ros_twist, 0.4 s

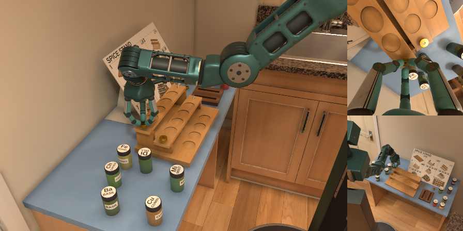R 572 -137 132, 0 1 -100, -3 100 1, 14, tips 0 -12 153, 15 8 153, -14 8 153. Base. Camera 446 626 680, 3 -82 -57, -100 -2 -3

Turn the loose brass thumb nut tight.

twist: {linear: {x: -0.001, y: 0.000, z: -0.001}, angular: {x: 0.00, y: 0.01, z: 2.00}}
gripper: {position: 0.013}
thumb: {thumb_x: 0.000, thumb_y: 0.000, thumb_z: 0.000}
index: {index_x: 0.000, index_y: 0.000, index_z: 0.000}
middle: {middle_x: 0.000, middle_y: 0.000, middle_z: 0.000}
cmd_vel: {linear: {x: 0.000, y: 0.000}, angular: {z: 0.000}}
